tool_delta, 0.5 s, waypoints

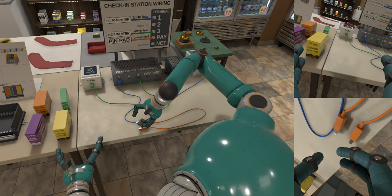R -12 655 560, -44 89 11, 66 41 -63, 25, tips 0 -43 145, 12 -2 139, -12 1 142. L -223 582 374, -24 11 96, 94 -21 26, 126, tips 0 75 145, 12 -74 147, -12 -74 147. Base. Camera 721, 2 67 74, 100 -3 0

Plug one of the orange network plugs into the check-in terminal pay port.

R498535481506519561499t500501500i500500500m500500500 L500500500
